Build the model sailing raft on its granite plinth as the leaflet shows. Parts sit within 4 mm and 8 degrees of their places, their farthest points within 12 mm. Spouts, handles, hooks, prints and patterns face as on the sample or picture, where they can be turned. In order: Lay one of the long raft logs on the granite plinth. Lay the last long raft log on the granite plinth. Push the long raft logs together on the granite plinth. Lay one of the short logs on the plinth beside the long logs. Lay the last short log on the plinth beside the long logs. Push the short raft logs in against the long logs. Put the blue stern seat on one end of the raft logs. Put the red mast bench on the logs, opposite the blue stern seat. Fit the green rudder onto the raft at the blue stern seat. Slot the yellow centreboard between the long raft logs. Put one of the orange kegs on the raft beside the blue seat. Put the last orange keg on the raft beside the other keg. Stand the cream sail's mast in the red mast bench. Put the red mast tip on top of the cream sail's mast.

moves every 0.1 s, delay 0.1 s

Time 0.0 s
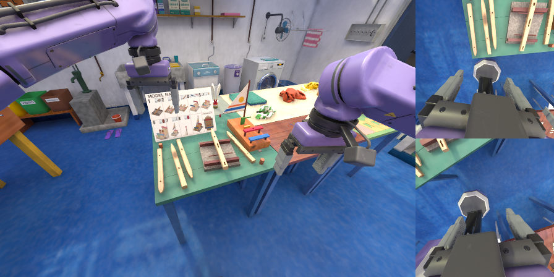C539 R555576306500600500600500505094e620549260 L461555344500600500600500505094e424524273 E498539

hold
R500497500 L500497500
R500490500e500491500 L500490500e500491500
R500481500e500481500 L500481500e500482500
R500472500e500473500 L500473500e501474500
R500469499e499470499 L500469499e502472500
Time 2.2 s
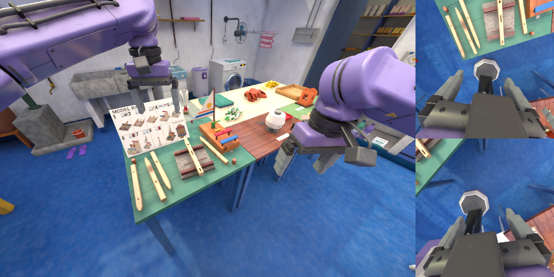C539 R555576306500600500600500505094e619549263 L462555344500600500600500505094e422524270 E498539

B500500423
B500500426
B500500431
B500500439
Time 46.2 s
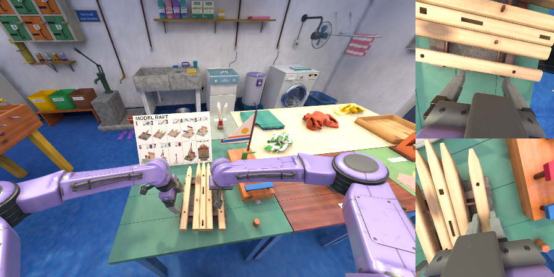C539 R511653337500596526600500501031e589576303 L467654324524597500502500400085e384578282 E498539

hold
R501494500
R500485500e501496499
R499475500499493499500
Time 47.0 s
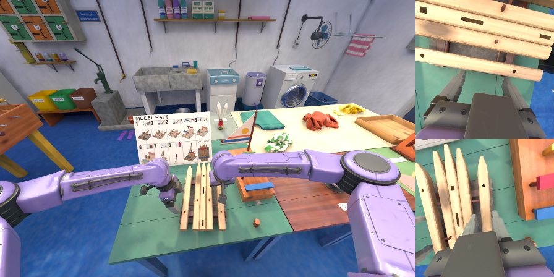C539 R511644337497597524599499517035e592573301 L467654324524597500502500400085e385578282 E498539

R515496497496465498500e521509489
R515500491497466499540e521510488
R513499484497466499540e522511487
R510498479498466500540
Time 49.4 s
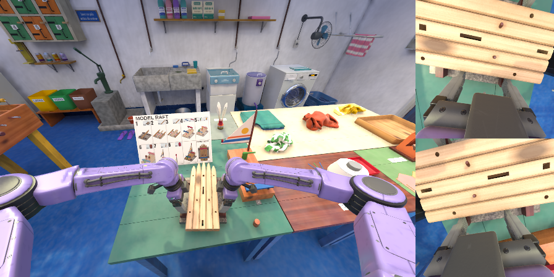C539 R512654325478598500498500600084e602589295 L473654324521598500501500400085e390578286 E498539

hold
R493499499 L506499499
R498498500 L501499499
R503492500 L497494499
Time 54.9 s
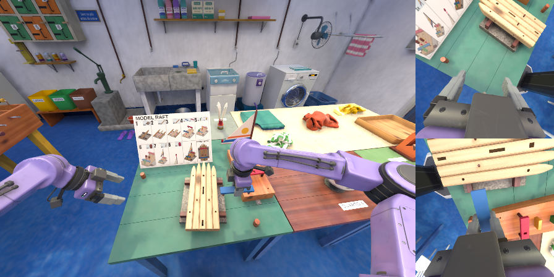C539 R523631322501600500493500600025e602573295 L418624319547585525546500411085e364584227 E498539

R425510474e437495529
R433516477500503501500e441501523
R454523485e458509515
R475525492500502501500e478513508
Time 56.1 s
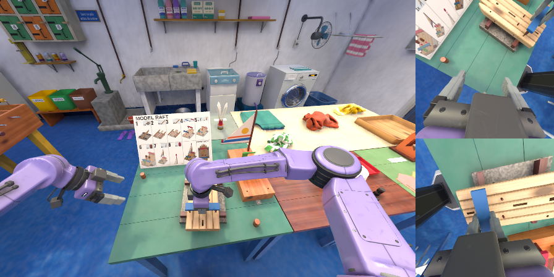C539 R493641311500600500499500600025e576574307 L418624319548584525546500411085e364584226 E498539

hold
R500502500
R500505501
R501508501
R501509501
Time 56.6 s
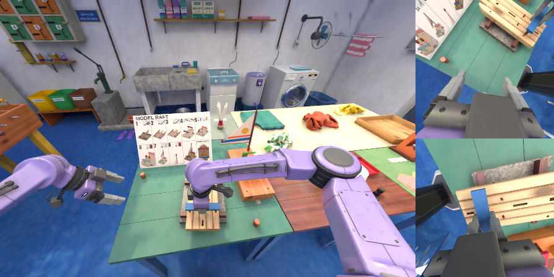C539 R493641311500600500498500600025e576575307 L418624319547585525546500411085e364584227 E498539

R500509500
R500510500e500509501
R500511500 Le500500500
R501510501
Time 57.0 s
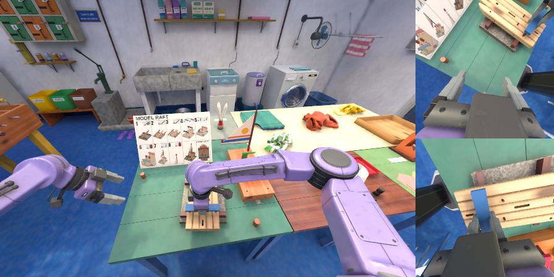C539 R493644311500600500498500600025e576577308 L418624319547584525546500411085e364584227 E498539

hold
hold
hold
hold
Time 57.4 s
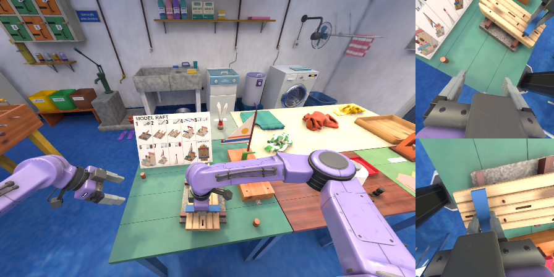C539 R493646312500600500498500600025e576578308 L418624319547584525546500411085e364584227 E498539

R500503500
R500501500500500500513
hold
hold
hold
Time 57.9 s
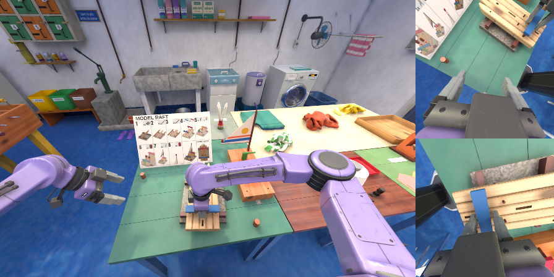C539 R493646311500600500498500600038e576578307 L418624319547585524546500411085e364584226 E498539

R500497500
R500489500
R502478501
R510467507500499500500
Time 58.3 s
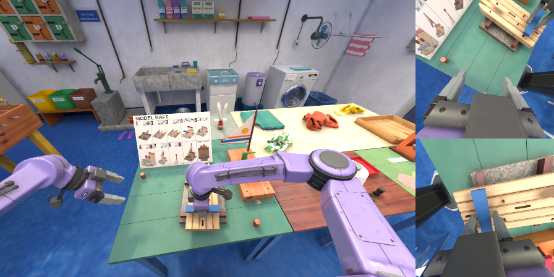C539 R493644311500600500498500600038e576578307 L418624319547585525546500411085e364584226 E498539

R521462515500498500500e521482492
R538470528500497500500e534491488
R554483538500497500500e544503484
R564494546500496500500
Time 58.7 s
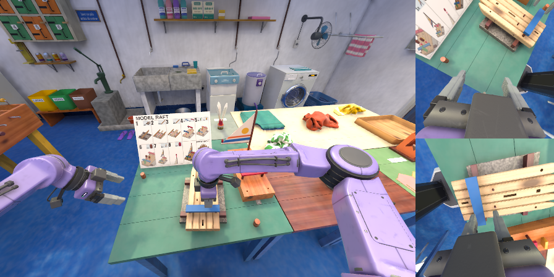C539 R500633317500600500496500600038e582572305 L418624319548584525546500411085e364584227 E498539

R569500549500496500506
R570502550500496500500e541512478
R570502550500497499500e535512479
R571502549500497499500e530511480
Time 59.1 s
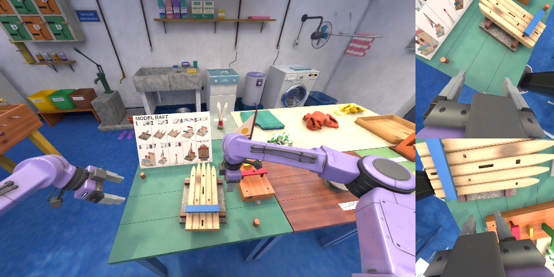C539 R522633333499600500492500600044e597575299 L418624319547585525546500411085e364584226 E498539

R570501549500497499500e525509482
R569503547500496499500e518508486
R563505544e513510490
R547511533500497500500e508510493
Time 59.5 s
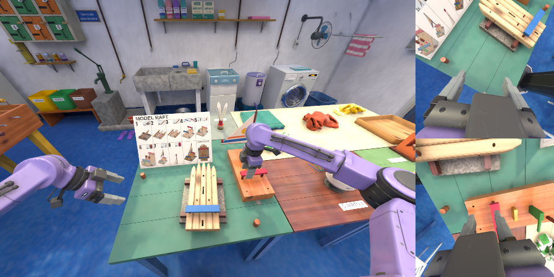C539 R544633349500600500488500599044e606578293 L418624319547585525546500411085e364584226 E498539

R528515520
R513514509
hold
R501503501
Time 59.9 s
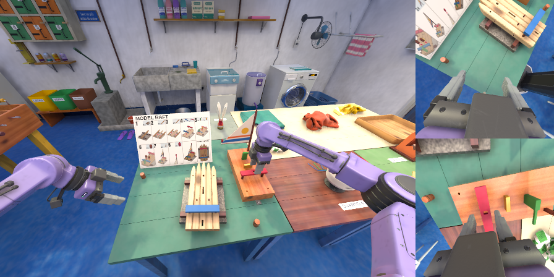C539 R554637356499600499486501599044e608581291 L418624319547585525546500411085e364584226 E498539

hold
hold
hold
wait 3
R500509500
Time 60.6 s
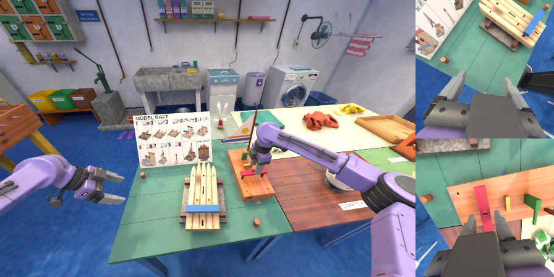C539 R554638356500600500486500599044e608581291 L418624319547585525546500411085e364584227 E498539

R500518500
R500525500
R500525500
R500518500
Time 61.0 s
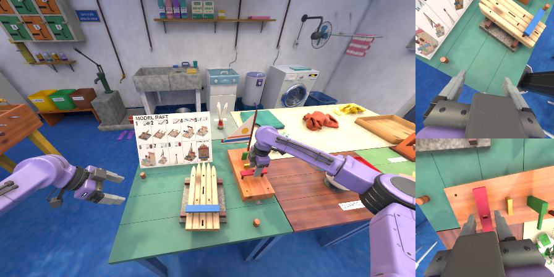C539 R554643356500600500486500599044e608583291 L418624319547585525546500411085e364584226 E498539

hold
hold
hold
hold
R500500500500500499460
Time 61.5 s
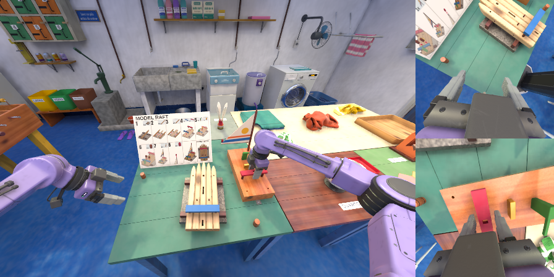C539 R554647356500600500486500599044e607584291 L418624319547585525546500411085e364584227 E498539

R500500500500500499460
R500499500500500500460
hold
hold
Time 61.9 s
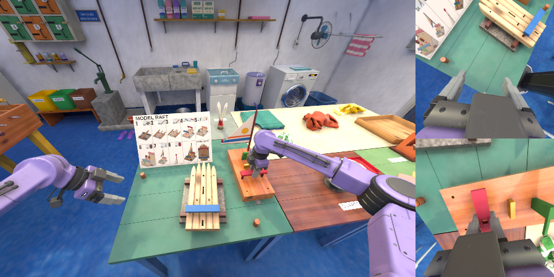C539 R554647356500600500486500599025e607584292 L418624319547585525546500411085e364584226 E498539

R500500500
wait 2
R500490500e501499499
R498479500e501495499
R490466500501501500500e497488504
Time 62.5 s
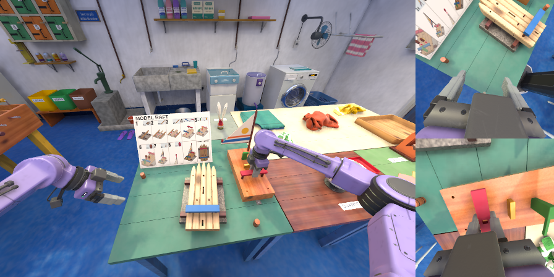C539 R554646356500600500486500599025e607584291 L418624319547585525546500411085e364584226 E498539

R479460499500502500500e490483508
R466464498500503500500e483484514
R456474498
R450483498500503500500
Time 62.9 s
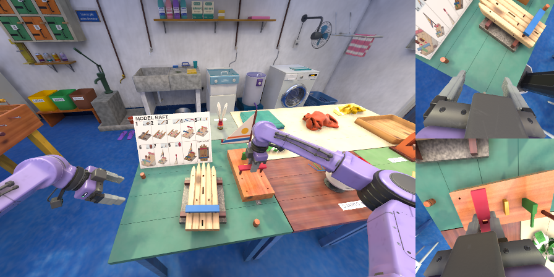C539 R549635356500600500488500599025e605580293 L418624319547585525546500411085e364584227 E498539

R446490499500503500500
R438493499500503500500e459491523
R428496498500504500500e451494524
R420498499500504500500e442497524
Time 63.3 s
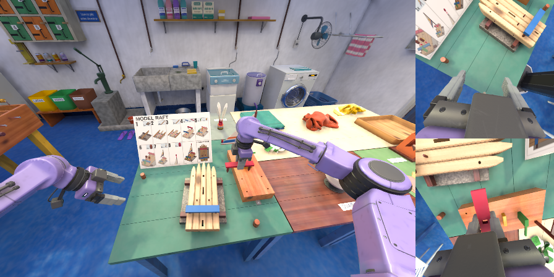C539 R532631355500600500491500600025e595577300 L418624319547585525546500411085e364584226 E498539

R417501499501504500500e436500522
R420506499501504501500
R427510499501504501500
R448516499
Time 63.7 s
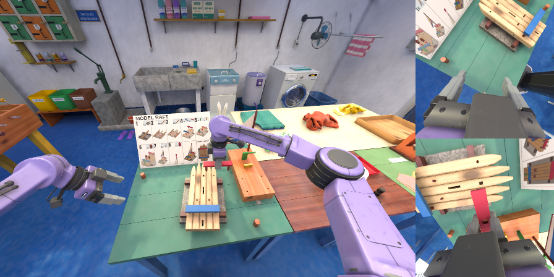C539 R506631355501600500496500600025e575575307 L418624319547585525546500411085e364584226 E498539

R470520500
R489517500
hold
hold
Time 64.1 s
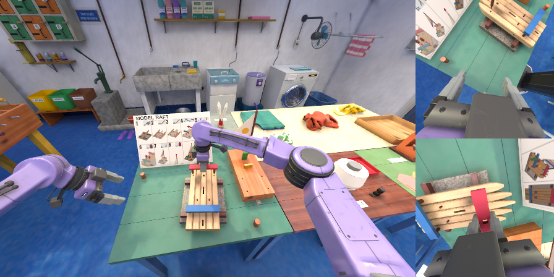C539 R492636354500600500498500600025e563577309 L418624319547585525546500411085e364584227 E498539

hold
hold
hold
hold
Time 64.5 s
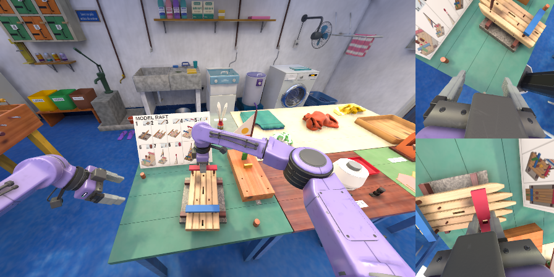C539 R492637355500600500498500600025e563578309 L418624319547585525546500411085e364584227 E498539

hold
hold
R500500500
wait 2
R500503500
R500506500
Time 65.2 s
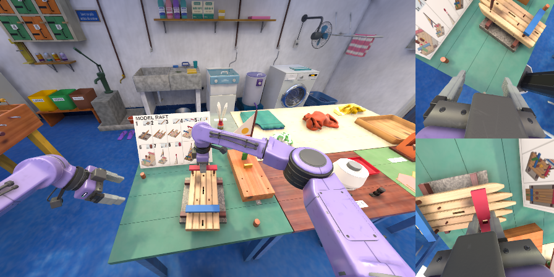C539 R492637355500600500498500600025e563578309 L418624319547585525546500411085e364584226 E498539

R500508500e501509500
R500509500e501509500
R501509500
R501509500
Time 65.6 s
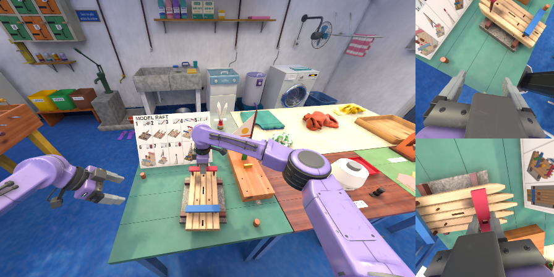C539 R492639355500600500498500600025e563580309 L418624319547585525546500411085e364584226 E498539

R500511500
R500511501
R500510501
hold
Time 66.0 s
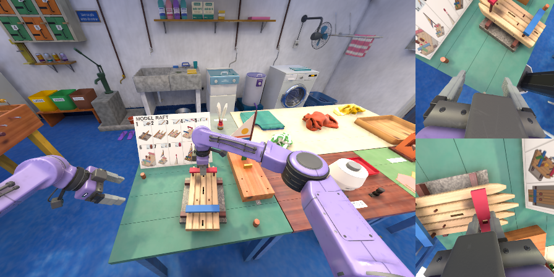C539 R492642355500600501498499600025e563581310 L418624319547584525546500411085e364584227 E498539

hold
hold
R500503500
R500501500500501500513
hold
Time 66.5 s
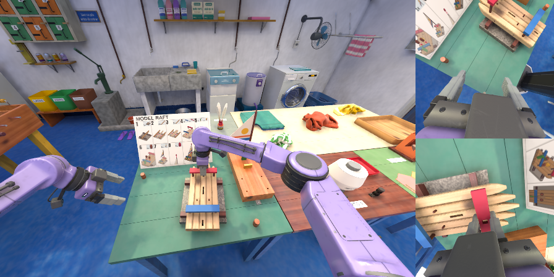C539 R492642355500600500498500600025e563581310 L418624319547584525546500411085e364584227 E498539

hold
R500498500500500501500
R500497499
R500489500
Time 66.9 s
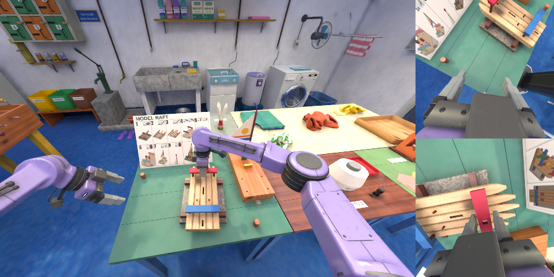C539 R492642355500600500499500600038e563581309 L418624319547585525546500411085e364584227 E498539

R502480501
R515472507500499500500
R529471512500498500500e519489498
R540477516500497500500e525493497
